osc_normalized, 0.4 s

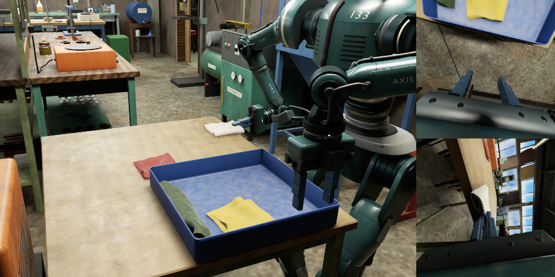R 148 -448 12, 98 -7 -16, 16 -1 99, 5. L 444 313 164, 1 1 -100, -100 8 -1, 57. Base. Camera 891 757 518, -43 -83 -37, -89 45 2

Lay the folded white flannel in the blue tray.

[0.003, 0.002, 0.031, 0.000, 0.000, 0.000, 0.92, 0.000, 0.000, 0.000, 0.000, 0.000, 0.000, -0.03, 0.000, 0.000, 0.000]
